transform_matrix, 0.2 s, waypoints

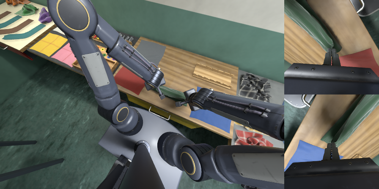R 349 -112 890, 35 2 -93, 62 75 25, 2. L 340 108 889, 36 2 -93, -70 67 -25, 2. Base. Head 30 66. Camera 23 29 1463, 35 20 -91, 50 -87 0
right matrix: -0.703 0.616 0.355 0.349 0.665 0.746 0.023 -0.112 -0.251 0.252 -0.935 0.890; gripper: 0.002
left matrix: -0.617 -0.702 0.355 0.340 -0.745 0.667 0.023 0.108 -0.253 -0.250 -0.934 0.889; gripper: 0.002
base: 0.000 0.000 0.000
head: 0.519 1.154

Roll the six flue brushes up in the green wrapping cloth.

right matrix: -0.672 0.586 0.453 0.344 0.665 0.746 0.023 -0.112 -0.324 0.317 -0.891 0.881; gripper: 0.003
left matrix: -0.588 -0.673 0.449 0.334 -0.742 0.669 0.032 0.109 -0.322 -0.314 -0.893 0.881; gripper: 0.003
